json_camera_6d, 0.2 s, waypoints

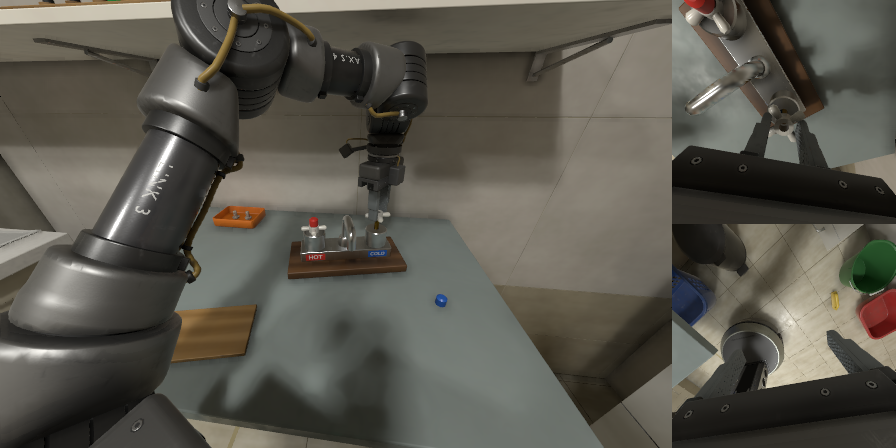R 502 207 138, 0 87 49, 86 25 -45, 110. L 98 -28 523, 0 87 49, 63 -38 67, 33. Base. Head 31 29. Camera 367, 0 -87 -49
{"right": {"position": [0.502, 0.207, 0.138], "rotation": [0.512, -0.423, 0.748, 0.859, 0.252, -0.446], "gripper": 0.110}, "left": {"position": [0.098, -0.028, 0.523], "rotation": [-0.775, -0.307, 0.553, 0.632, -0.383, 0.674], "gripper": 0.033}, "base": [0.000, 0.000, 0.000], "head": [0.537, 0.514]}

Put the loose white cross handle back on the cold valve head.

{"right": {"position": [0.502, 0.207, 0.138], "rotation": [0.512, -0.423, 0.748, 0.859, 0.252, -0.446], "gripper": 0.110}, "left": {"position": [0.098, -0.023, 0.525], "rotation": [-0.775, -0.306, 0.552, 0.631, -0.384, 0.674], "gripper": 0.019}, "base": [0.000, 0.000, 0.000], "head": [0.535, 0.515]}
